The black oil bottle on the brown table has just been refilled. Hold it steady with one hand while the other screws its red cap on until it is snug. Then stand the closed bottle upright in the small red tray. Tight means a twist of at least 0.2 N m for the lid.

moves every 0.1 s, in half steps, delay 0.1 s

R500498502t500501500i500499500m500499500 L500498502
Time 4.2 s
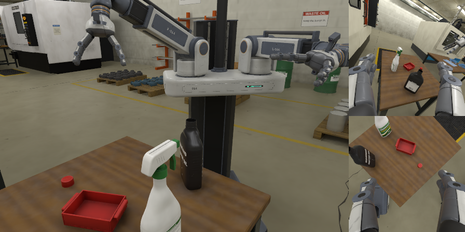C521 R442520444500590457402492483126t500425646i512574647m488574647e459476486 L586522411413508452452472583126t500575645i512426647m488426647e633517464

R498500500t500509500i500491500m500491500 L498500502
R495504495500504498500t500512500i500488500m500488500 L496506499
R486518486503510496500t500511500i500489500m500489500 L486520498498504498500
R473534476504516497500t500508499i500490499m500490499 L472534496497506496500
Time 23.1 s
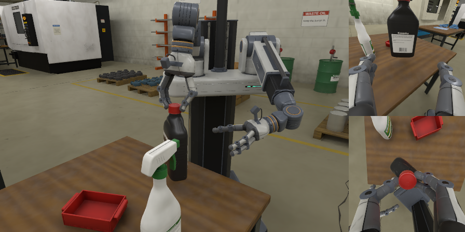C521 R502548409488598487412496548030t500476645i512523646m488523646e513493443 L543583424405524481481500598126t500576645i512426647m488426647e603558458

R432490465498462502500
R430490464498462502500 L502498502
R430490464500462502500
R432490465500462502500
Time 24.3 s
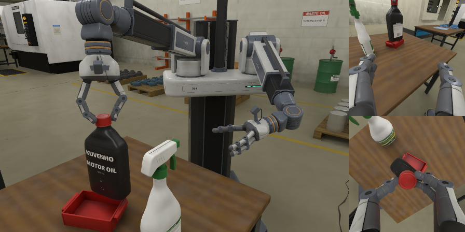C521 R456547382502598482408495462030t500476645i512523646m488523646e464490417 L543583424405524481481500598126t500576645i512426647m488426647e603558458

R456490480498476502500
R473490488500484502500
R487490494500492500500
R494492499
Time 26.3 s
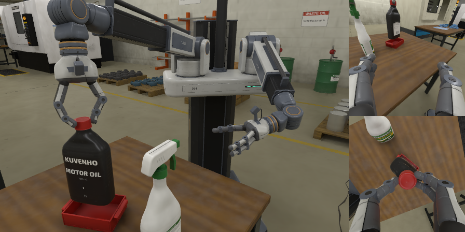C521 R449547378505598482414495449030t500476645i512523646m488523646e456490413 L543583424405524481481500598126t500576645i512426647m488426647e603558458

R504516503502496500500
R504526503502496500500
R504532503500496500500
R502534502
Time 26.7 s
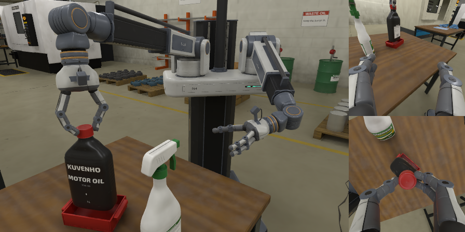C521 R449555378505598484416496446030t500476645i512523646m488523646e457496412 L543583424405524481481500598126t500576645i512426647m488426647e603558458

R502530502
R502522502
R501514504
R501502504
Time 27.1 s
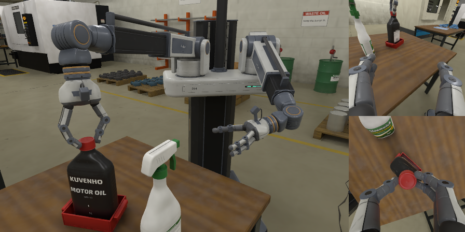C521 R449562378506598484416496446030t500476645i512523646m488523646e457502412 L543583424405524481481500598126t500576645i512426647m488426647e603558458

R502496502
hold
hold
hold
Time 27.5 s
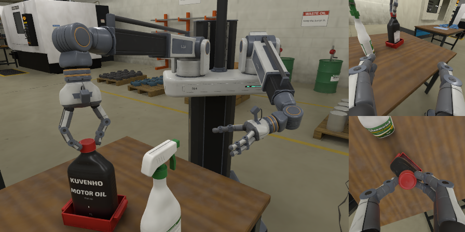C521 R450562378505598483416496446030t500476645i512523646m488523646e457503412 L543583424405524481481500598126t500576645i512426647m488426647e603558458

R501498504t500511496i500491497m500490497
Rt500499500i500499500m500499500
Rt500499500i500501500m500501500
R500498502t500498500i500503500m500503500
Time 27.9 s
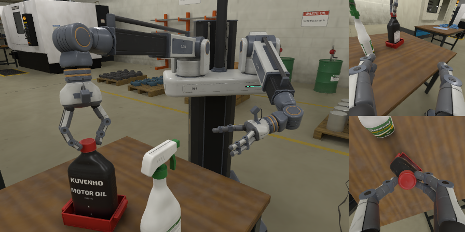C521 R450562378505598483416495446032t500474645i512523646m488524646e457503412 L543583424405524481481500598126t500576645i512426647m488426647e603558458

Rt500497500i500504500m500504500
Rt500492500i500508500m500508500
Rt500484500i500518500m500516500
Rt500478500i500529499m500522500
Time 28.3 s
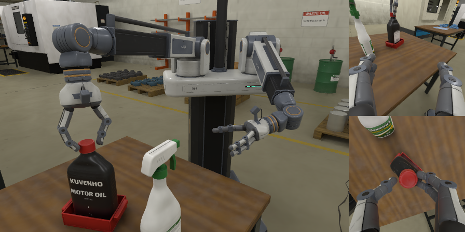C521 R449562378505598483416495446044t500469645i512530646m488530646e457503412 L543583424405524481481500598126t500576645i512426647m488426647e603558458

Rt500475500i500530499m500526500
Rt500474500i500525500m500527500
Rt500476501i500518501m500526500
Rt500483500
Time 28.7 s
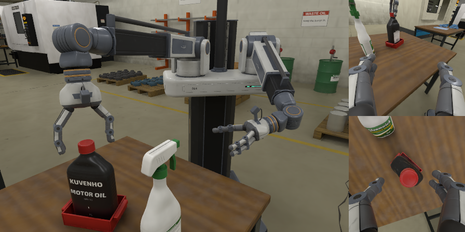C521 R449562378505598483416495446115t500434646i512567647m488566647e457503412 L543583424405524481481500598126t500576645i512426647m488426647e603558458

Ri500507500
Rt500496499
Rt500499499
Ri500501500
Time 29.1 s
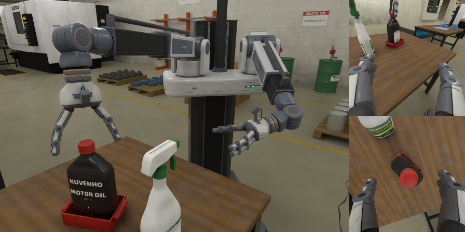C521 R450562378505598483416495446126t500425646i512573647m488574647e457503412 L543583424405524481481500598126t500576645i512426647m488426647e603558458

hold
hold
R502494502
R502488502
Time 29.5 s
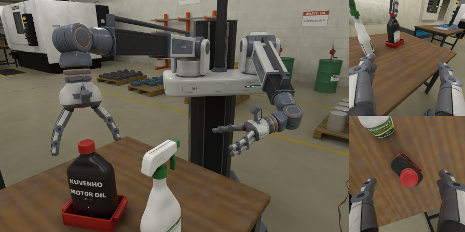C521 R450562378505598483416495446126t500425645i512574647m488574647e457503412 L543583424405524481481500598126t500576645i512426647m488426647e603558458

R500472502
R497454504500500502500
R490448513495502505500
R481454524488506511500
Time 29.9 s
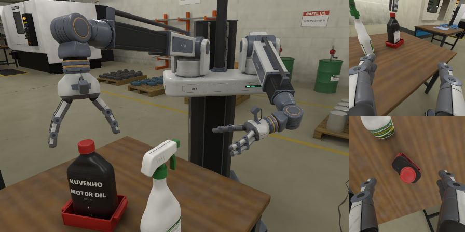C521 R449556378504598483416494446126t500425645i512574647m488574647e457498412 L543583424405524481481500598126t500576645i512426647m488426647e603558458

R467462534482510516500
R456472545477512519500
R451476552475512523500
R452476556474512525500
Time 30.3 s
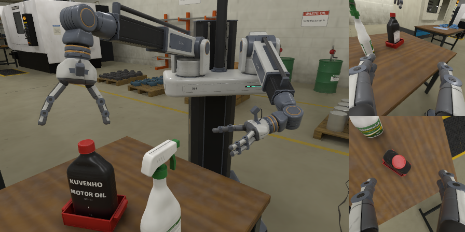C521 R439548387489594467414474456126t500425645i512574647m488574647e458494430 L543583424405524481481500598126t500576645i512426647m488426647e603558458

R456474555474510525500
R461474553477510523500
R472478543483508520500
R484484526490506513500
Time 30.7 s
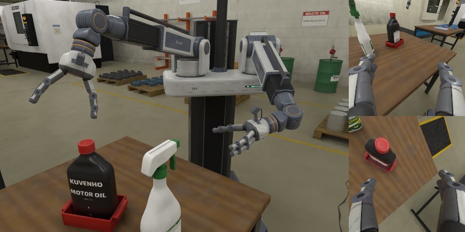C521 R431543396473585454417455467126t500425645i512574647m488574647e460495444 L543583424405524481481500598126t500576645i512426647m488426647e603558458

R492490513495502505500
R497494506498500502500
hold
hold
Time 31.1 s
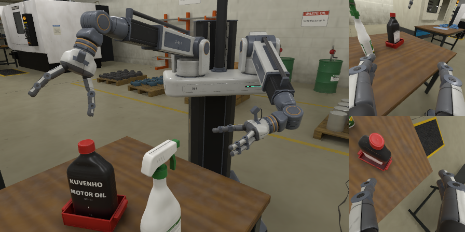C521 R429542399469582452418451470126t500425645i512574647m488574647e461495450 L543583424405524481481500598126t500576645i512426647m488426647e603558458

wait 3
R500500500
hold
hold
R502496502
hold
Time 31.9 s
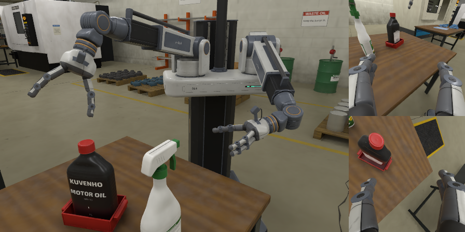C521 R429542398469582452418451470126t500425645i512574647m488574647e461496449 L543583424405524481481500598126t500576645i512426647m488426647e603558458

hold
hold
hold
hold
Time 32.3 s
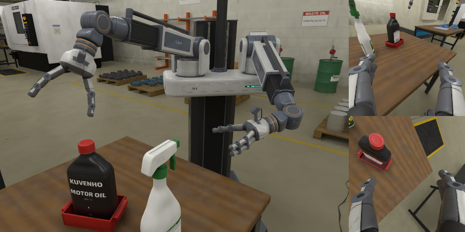C521 R429542398469582452418451470126t500425645i512574647m488574647e461496449 L543583424405524481481500598126t500576645i512426647m488426647e603558458

hold
hold
hold
hold
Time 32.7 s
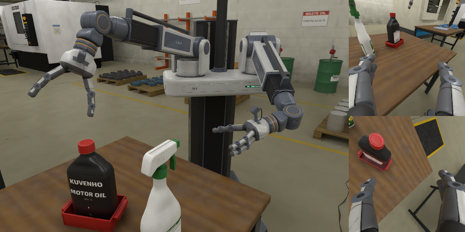C521 R429542398469582452418451470126t500425645i512574647m488574647e461496449 L543583424405524481481500598126t500576645i512426647m488426647e603558458

done
